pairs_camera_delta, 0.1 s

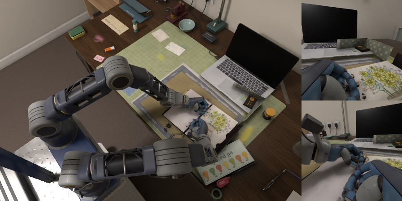R 199 109 1067, -51 -20 84, 71 -64 29, 0, tips 17 36 88, 17 43 88, 5 38 53, -9 34 48. L 277 57 1097, 63 75 21, -71 66 -25, 0, tips 10 -27 92, 18 -33 84, 5 -37 53, -10 -35 48. Camera 1764, -7 -50 -86

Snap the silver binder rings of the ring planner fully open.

R: position x=+0 y=+6 z=+4 rotation rx=+1.4 ry=-2.5 rz=+1.6 thumb thumb_x=+1 thumb_y=+14 thumb_z=-10 index index_x=+2 index_y=-13 index_z=-8 middle middle_x=+0 middle_y=+0 middle_z=+0 ring ring_x=+0 ring_y=+1 ring_z=-1 | L: position x=-3 y=-3 z=+3 rotation rx=-5.0 ry=+1.0 rz=+1.1 thumb thumb_x=+7 thumb_y=-26 thumb_z=-17 index index_x=+1 index_y=+6 index_z=-3 middle middle_x=+0 middle_y=+0 middle_z=+1 ring ring_x=+1 ring_y=+0 ring_z=-1
